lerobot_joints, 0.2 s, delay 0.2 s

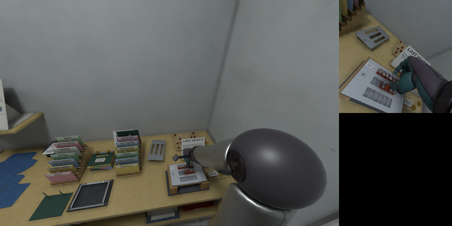R joints -2 9 -3 132 39 6 -43, 442 15 156, -4 0 -100, 100 6 -4, 14, tips 14 27 124, 15 67 126, 7 43 72, -10 40 65, -22 40 58. Torso joints 658. Base. Camera 30 147 785, 84 -6 -54, -7 -100 0
{"j1.pos": -1.5, "j2.pos": 9.2, "j3.pos": -3.4, "j4.pos": 131.6, "j5.pos": 39.4, "j6.pos": 5.8, "j7.pos": -43.4, "grip.pos": 14, "thumb_x.pos": 14.4, "thumb_y.pos": 26.6, "thumb_z.pos": 124.4, "index_x.pos": 15.3, "index_y.pos": 66.8, "index_z.pos": 125.7, "middle_x.pos": 6.7, "middle_y.pos": 43.3, "middle_z.pos": 72.4, "ring_x.pos": -9.9, "ring_y.pos": 40.1, "ring_z.pos": 64.5, "little_x.pos": -21.8, "little_y.pos": 39.9, "little_z.pos": 57.7, "t1.pos": 658.0, "forward.pos": 0.0, "left.pos": 0.0, "turn_left.pos": 0.0}

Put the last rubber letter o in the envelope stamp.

{"j1.pos": -11.2, "j2.pos": 15.6, "j3.pos": -17.6, "j4.pos": 112.0, "j5.pos": 26.0, "j6.pos": 20.8, "j7.pos": -29.9, "grip.pos": 14, "thumb_x.pos": 14.6, "thumb_y.pos": 26.5, "thumb_z.pos": 124.4, "index_x.pos": 15.1, "index_y.pos": 66.5, "index_z.pos": 125.7, "middle_x.pos": 5.8, "middle_y.pos": 43.4, "middle_z.pos": 73.9, "ring_x.pos": -9.9, "ring_y.pos": 40.2, "ring_z.pos": 66.4, "little_x.pos": -21.5, "little_y.pos": 39.5, "little_z.pos": 59.3, "t1.pos": 658.0, "forward.pos": -0.2, "left.pos": 0.0, "turn_left.pos": 0.0}
